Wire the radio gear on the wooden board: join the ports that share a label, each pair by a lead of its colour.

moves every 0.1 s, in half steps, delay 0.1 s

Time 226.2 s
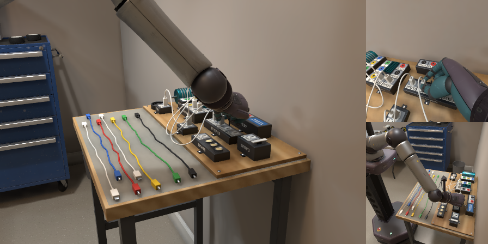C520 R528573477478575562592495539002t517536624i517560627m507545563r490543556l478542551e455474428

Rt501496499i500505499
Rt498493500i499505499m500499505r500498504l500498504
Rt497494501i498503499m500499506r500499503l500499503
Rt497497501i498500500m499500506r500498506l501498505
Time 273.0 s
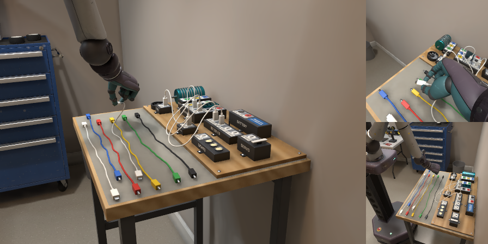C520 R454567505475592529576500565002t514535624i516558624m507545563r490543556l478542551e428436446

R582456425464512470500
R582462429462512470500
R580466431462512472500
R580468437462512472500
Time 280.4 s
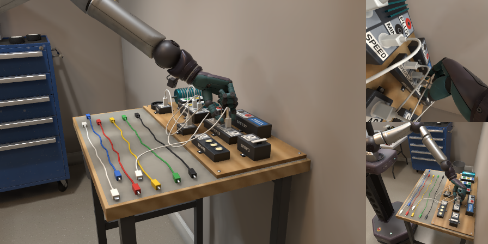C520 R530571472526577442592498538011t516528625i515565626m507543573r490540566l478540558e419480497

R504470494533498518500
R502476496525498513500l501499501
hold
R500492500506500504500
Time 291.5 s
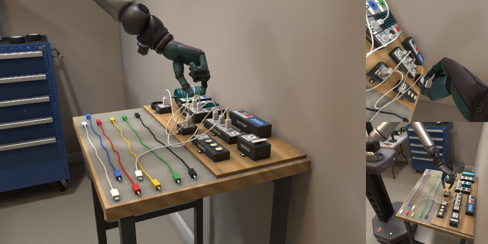C520 R505552463524583449593495537008t515530625i515563625m507544574r490541566l479539560e402452493

R402516408482508497500
R406526406482508497500e434574564
R412534403482508497500
R416544403482508497500
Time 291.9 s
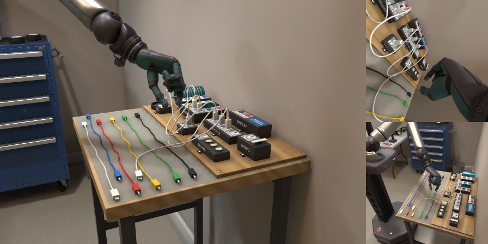C520 R492554450523578442594497533008t515530625i515563625m507544574r490541566l479539560e393458500

R422552403484508499500
R430562406484508499500
R440570409486506499500
R455574423488506499500
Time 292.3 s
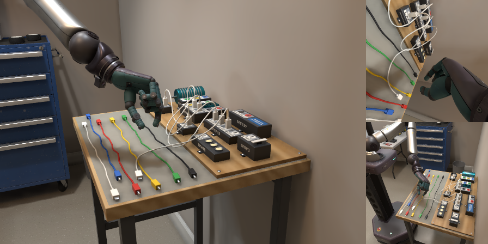C520 R479563435521572434596499529008t515530625i515563625m507544574r490541566l479539560e387477509

R468570440492504498500
R483560459
R492548470
R497532482
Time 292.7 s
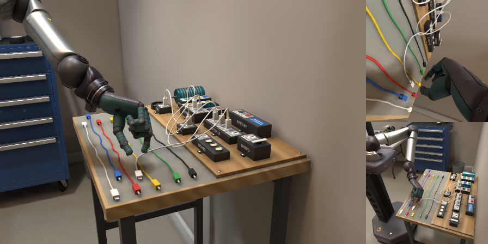C520 R474574425520568430596500528008t515530625i515563625m507544574r490541566l479539560e387497512

hold
hold
R500500498
Re496506500
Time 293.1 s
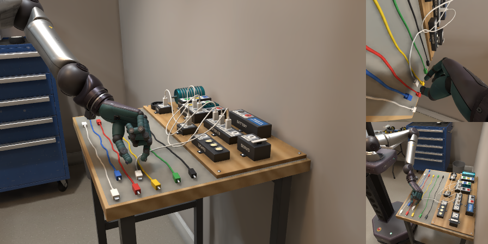C520 R474577424520568430596500527008t515530625i515563625m507544574r490541566l479539560e388503512

hold
hold
hold
hold
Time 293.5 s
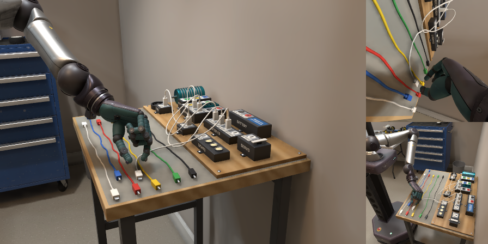C520 R474577424520568430596500527008t515530625i515563625m507544574r490541566l479539560e387504512

R505502482t500506500i500495500
R512506463
R517512447t500506500i501495500
R519520443t500506500i501494500
R515526453t500505500i501495500
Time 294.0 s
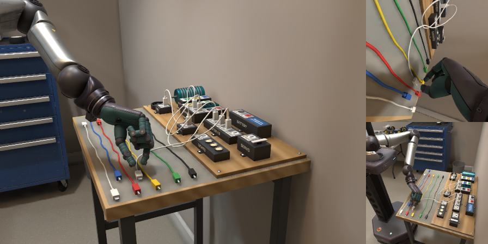C520 R476578420520568430596500527000t515536625i516558626m507544574r490541566l479539560e392506511

R510528465500500500500t500506500i501494500
R505522482t500504499i500495499
R501514490t501511496i502488496m500500498r500500498l500501498
R500512496t501513495i502487495m500500497r500500497l501500497
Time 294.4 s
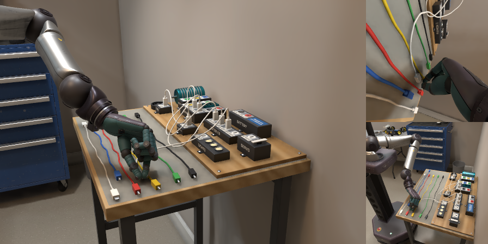C520 R478582414520568430596500527000t515541625i517553626m507544574r490541566l479539560e397513509

R500512498t501508497i501493497r500500498l501500498
R500510498t500502499i500498499l501500500
R500506498t500493500i499507500m500500502r500500502l500500502
Rt500487500i499513500m500500503
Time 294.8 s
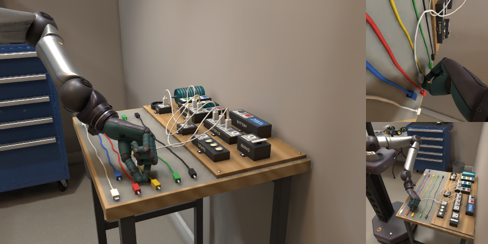C520 R478584414520568430596500527000t515542624i516552625m507544571r490541564l479539557e397515509

Rt500488500i498514500l500500502
Ri498513501r500500501
Ri499509500
Ri499506500
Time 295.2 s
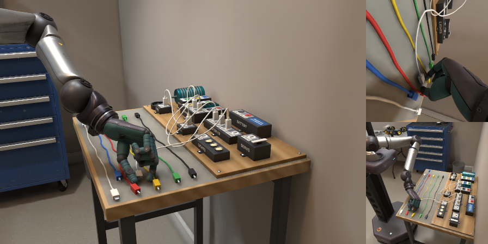C520 R478584414520568430596500527009t514530624i515564625m507544574r490541566l479539559e397515509

Rt501499500
R496500498t502505499i501498500
R496500500t502511498i502491499m500500497r500500497l500500498
R494500502t502511498i502489498l501500497
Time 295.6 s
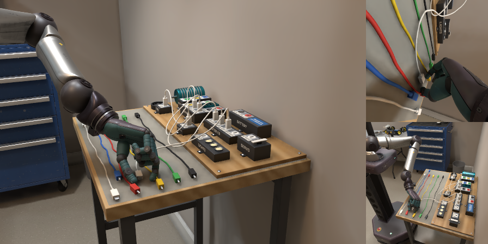C520 R478584414520568430596500527012t514529624i515569625m507544574r490541566l479539560e397515509

R494502502t501510497i501489497m500500497r500500497
R494502500t501507498i501491498m500500497r500500497l501501497
Rt500503499i500496499m500500497r500500497
R498500498t500496501i500499500m500500497r500500497l500500498
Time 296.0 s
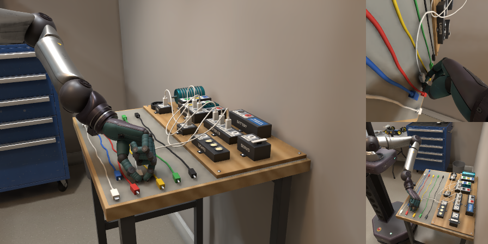C520 R477584414520568430596500527000t516542621i516558623m507544570r490541562l479539556e396515509

Rt499486504i499509503m499500502r500499503l500499504
Rt499487503i498510503
Rt500490502i499511503l500500504
R500500498t500494501i499508502m500500502r500500502
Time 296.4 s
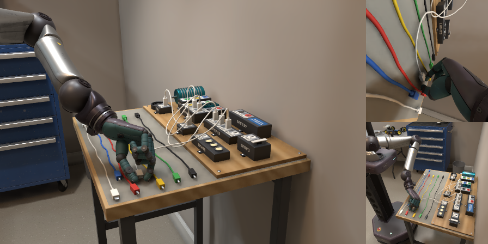C520 R477584414520568430596500527006t515532624i515562625m506544570r490540563l479539558e396515509

R500498498m500500502
Rm500500502r500501502
R500498498i500503500m500500502
Rt501501500
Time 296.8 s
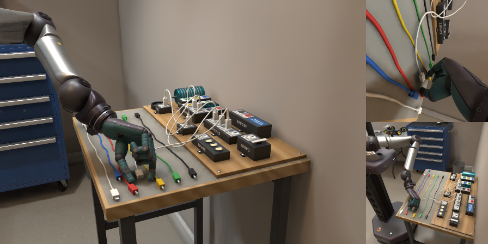C520 R477584414520568430596500527014t515527625i515568627m506544573r490540565l479539560e396515509

Ri500500499
Rt500502500i500497499
Ri500496499
hold
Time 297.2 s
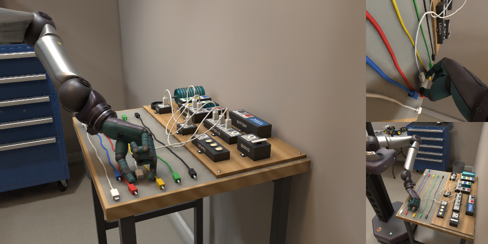C520 R477584414520568430596500527013t515528625i515567626m506544574r490541566l479539560e396515509

hold
R500498504500494500500
R501498510500488500500
R495500524500488500500
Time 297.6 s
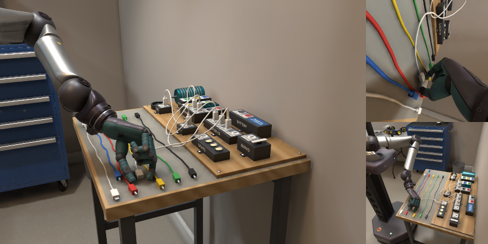C520 R477584415521568430596500529011t515529625i515566625m506544574r490541566l479539560e396515509

R488500535
R484500541
R484500537e455488513
R490502527
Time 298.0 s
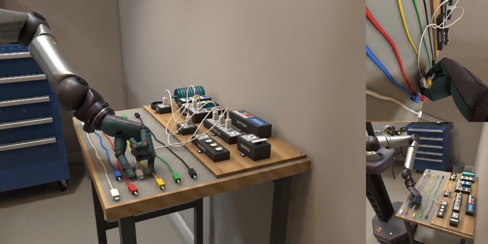C520 R476584421524568431594500533011t515529625i515566625m506544574r490541566l479539560e391515510

hold
hold
hold
R498500500t501500499
Rt501506499i501495500
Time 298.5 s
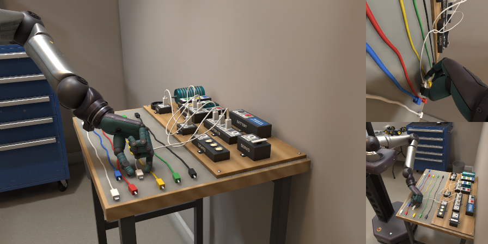C520 R475584423524568431594500533011t514529625i515566625m506544574r490541566l479539560e387514511

hold
Rt500504500
Rt500503501i501493500
hold
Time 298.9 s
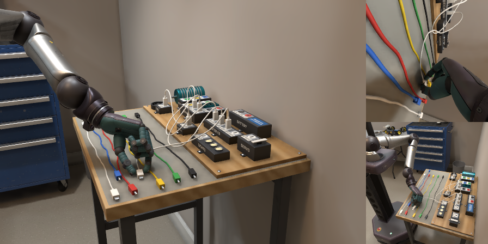C520 R475584423524568431594500533005t515534624i515564626m506544574r490541566l479539560e387514511

Rt500504500i501492499
Ri501490499
Rt500506498i501491497r500500499
Rt501515495i503483494m500500498r500500497l500500498
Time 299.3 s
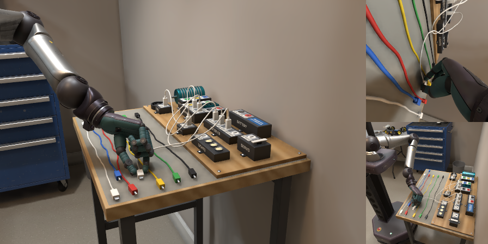C520 R475584424524568431594500533002t515535625i515561627m506544574r490541566l479539560e386514511

Rt503523491i505476489m500500497
Rt503524490i505474489m500500497r500500497l501500497
Rt503524490m500500497r500500497
Rm500500497l501501498
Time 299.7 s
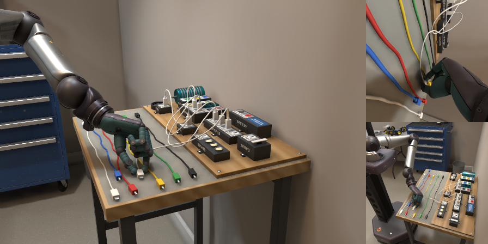C520 R475584424524568431594500533000t515537624i515559626m506544571r490540563l479539557e386514511

Rm500500497r500500497l500500498
Rm500500497l500500498
Rm500500497r500500497l500500498
R500500496
R500486498m500500497r499501498l500501498
R502470500502500502500
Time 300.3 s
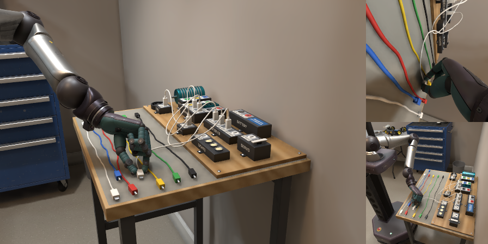C520 R475584424524568431594500533000t515537624i515559626m506544566r491540559l479540553e386514511

R508442505512500505500t503520492i504478491m500500497r500501498
R515424511527500510500t502513496i502485495m500501498r500501498l500501499
R525416518537498514500t502511497i502487496
R531420522543498515500r499501499l500501499e598286436
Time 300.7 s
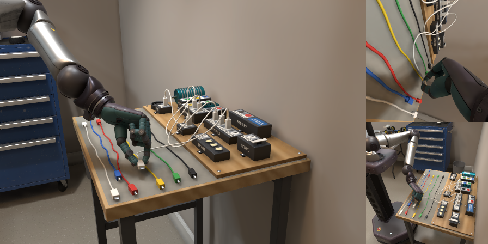C520 R476577425523572435594501533001t515536624i515559626m507545563r490541557l479541552e392501511

R536428528547498515500t502512496r500502500e587294413
R538436530547498517500t502513496e575308391
R540442534547498517500
R542448533547498517500
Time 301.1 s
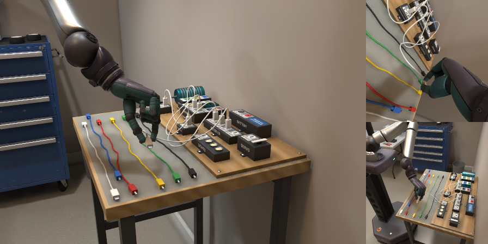C520 R481566430516588455594501534002t515535625i515559626m507545563r490543556l478542551e407468499

R544454535547498517500
R544456533547498517500t502515495i503485495e545404377
R546460533547498517500t502517494i503483494
R546462531547498517500t502520493i503481493
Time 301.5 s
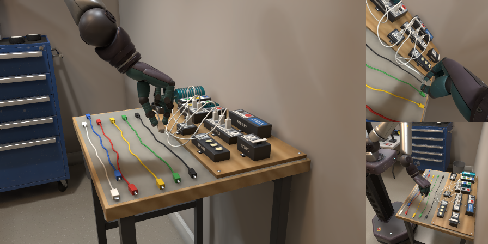C520 R488559437507598480594501535002t515536625i516559626m506545563r490544556l478542551e416445478

R548468529547498517500t502517494i502483494
R552472527547498519500t502514495i502485495
R556476525547498519500t502512496i502487496
R560482524547498519500
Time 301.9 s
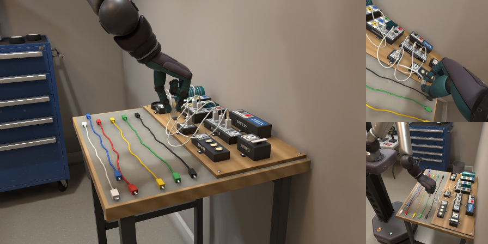C520 R496554444498600506593500536001t515536625i515559626m507545563r490544556l478542551e423440465

R563494522547498519500
R565508522545498519500
R561530522545498519500t502513496i502486495
R552550525545498517500t502512496i502487495
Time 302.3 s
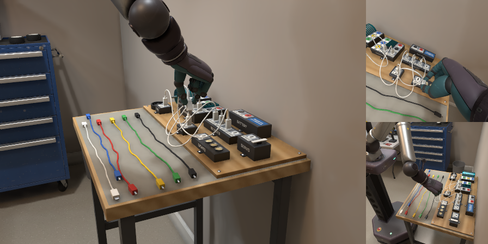C520 R507552449485593534593501538002t515536625i515560626m507545563r490544556l478542551e437449454

R540568526545500515500t503515495i503485495
R528576524539500514500t503517494i503483494
R515570521529500510500t502519493i503481493
R507556518t502521492i503478492
